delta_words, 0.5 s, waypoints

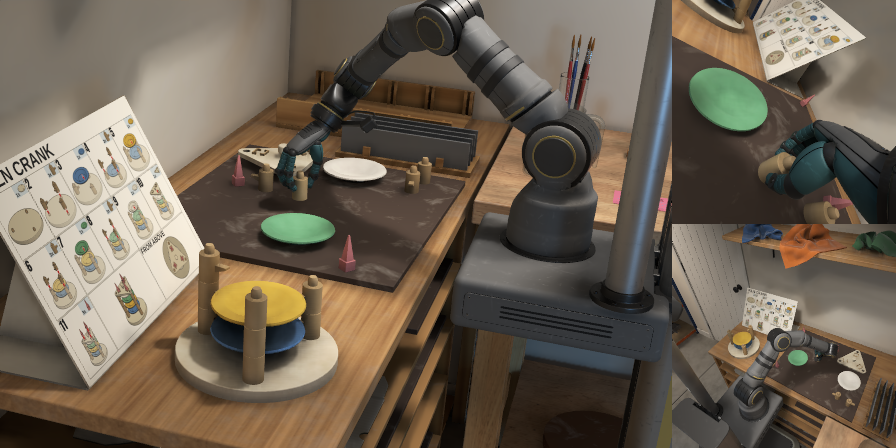R -23 665 1773, 0 100 1, -88 0 -47, 21, tips 12 23 104, 18 56 105, 3 56 105. Base. Camera 1589, 2 39 92, 100 -6 0

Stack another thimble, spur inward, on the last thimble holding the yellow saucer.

R right 6 up 57 near 81 ccw 12 close 14t501514496i499489497m500495499 B500500500
